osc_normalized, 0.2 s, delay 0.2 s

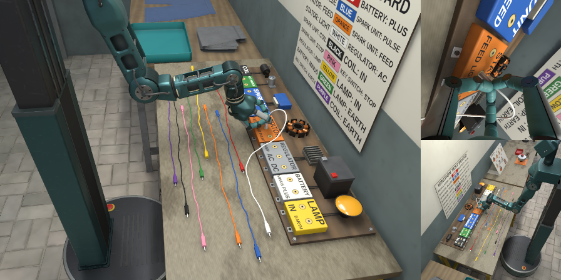R 580 -13 65, 80 1 -60, 60 1 80, 0, tips 0 -5 134, 9 5 138, -9 5 138. Base. Camera 233 -894 755, 13 75 -65, 99 -14 3

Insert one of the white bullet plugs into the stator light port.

[0.000, 0.000, 0.000, 0.000, 0.000, 0.000, 0.63, 0.000, -0.028, 0.001, 0.020, 0.010, 0.004, -0.025, 0.016, 0.003, 0.000, 0.000, 0.000]
